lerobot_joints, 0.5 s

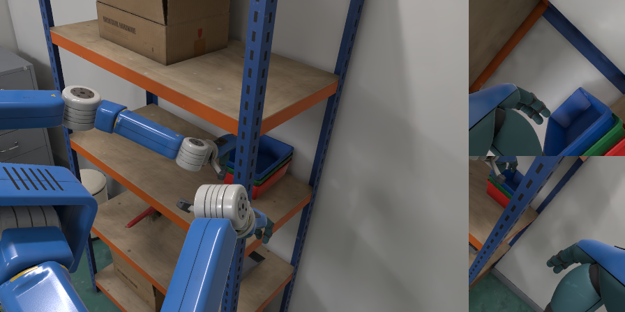R joints -27 77 38 133 -107 73 -151, 407 -405 244, 0 0 -100, 100 0 0, 96, tips 15 -12 123, 21 106 124, 4 106 125. L joints 79 11 -82 64 10 -72 95, 741 -96 164, 53 9 -84, -84 -8 -54, 73, tips 15 -3 124, 22 -90 125, 4 -90 125. Torso joints 771. Base. Camera -70 -726 857, 66 51 -55, 65 -76 8
{"right_j1.pos": -27.2, "right_j2.pos": 76.7, "right_j3.pos": 38.2, "right_j4.pos": 133.2, "right_j5.pos": -106.9, "right_j6.pos": 72.8, "right_j7.pos": -151.1, "right_grip.pos": 100, "right_thumb_x.pos": 15.0, "right_thumb_y.pos": -12.0, "right_thumb_z.pos": 123.1, "right_index_x.pos": 21.2, "right_index_y.pos": 105.6, "right_index_z.pos": 124.3, "right_middle_x.pos": 4.0, "right_middle_y.pos": 106.3, "right_middle_z.pos": 125.3, "left_j1.pos": 79.4, "left_j2.pos": 11.0, "left_j3.pos": -82.2, "left_j4.pos": 63.6, "left_j5.pos": 10.3, "left_j6.pos": -71.9, "left_j7.pos": 95.4, "left_grip.pos": 76, "left_thumb_x.pos": 15.1, "left_thumb_y.pos": -2.6, "left_thumb_z.pos": 124.0, "left_index_x.pos": 21.6, "left_index_y.pos": -90.3, "left_index_z.pos": 125.2, "left_middle_x.pos": 4.1, "left_middle_y.pos": -89.9, "left_middle_z.pos": 125.2, "t1.pos": 771.2, "forward.pos": 0.0, "left.pos": 0.0, "turn_left.pos": 0.0}

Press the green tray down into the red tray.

{"right_j1.pos": -27.3, "right_j2.pos": 76.6, "right_j3.pos": 38.1, "right_j4.pos": 133.0, "right_j5.pos": -106.9, "right_j6.pos": 72.6, "right_j7.pos": -151.4, "right_grip.pos": 100, "right_thumb_x.pos": 15.0, "right_thumb_y.pos": -12.0, "right_thumb_z.pos": 123.1, "right_index_x.pos": 21.2, "right_index_y.pos": 105.6, "right_index_z.pos": 124.3, "right_middle_x.pos": 4.0, "right_middle_y.pos": 106.3, "right_middle_z.pos": 125.3, "left_j1.pos": 79.4, "left_j2.pos": 21.1, "left_j3.pos": -81.2, "left_j4.pos": 87.9, "left_j5.pos": 12.2, "left_j6.pos": -88.4, "left_j7.pos": 96.4, "left_grip.pos": 76, "left_thumb_x.pos": 15.1, "left_thumb_y.pos": -2.9, "left_thumb_z.pos": 124.1, "left_index_x.pos": 21.8, "left_index_y.pos": -90.7, "left_index_z.pos": 125.0, "left_middle_x.pos": 4.1, "left_middle_y.pos": -90.1, "left_middle_z.pos": 125.0, "t1.pos": 771.9, "forward.pos": 0.0, "left.pos": 0.1, "turn_left.pos": 0.0}
